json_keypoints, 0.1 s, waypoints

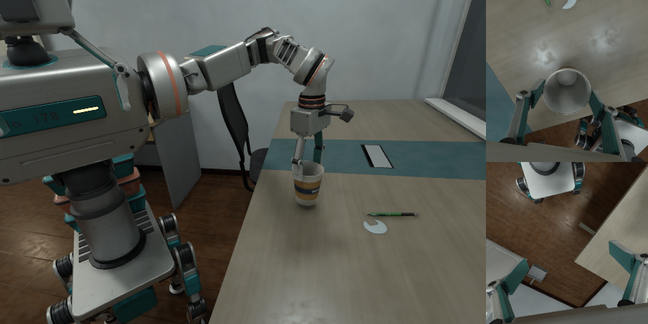R 415 54 392, 0 0 -100, 0 100 0, 144. L 419 546 136, -2 1 -100, 21 -98 -2, 84. Camera 850 99 485, -77 43 -46, 52 85 -8
{"right": {"points": [415.5, 54.5, 511.7, 415.4, -27.5, 391.8, 415.5, 136.4, 391.7]}, "left": {"points": [420.7, 544.2, 256.2, 429.6, 494.8, 135.5, 408.0, 596.6, 137.1]}}

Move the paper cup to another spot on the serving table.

{"right": {"points": [415.3, 54.5, 511.7, 415.2, -27.4, 391.6, 415.3, 136.5, 391.7]}, "left": {"points": [439.5, 510.3, 256.6, 449.5, 460.3, 136.2, 427.5, 561.6, 136.9]}}
